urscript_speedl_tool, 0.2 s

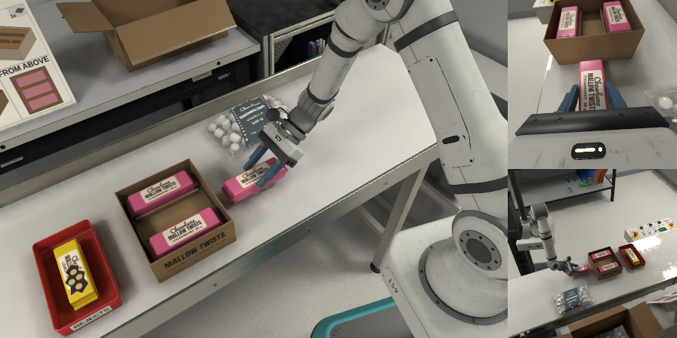R -33 723 612, -67 62 -42, -53 1 85, 51. Base. Camera 784, -4 75 66, 100 5 0

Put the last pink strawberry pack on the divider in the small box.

speedl(in_tool([0.192, 0.002, -0.091, 0.00, 0.00, 0.00]), a=5)
rq_move(145)
set_base([0.000, 0.000, 0.00])
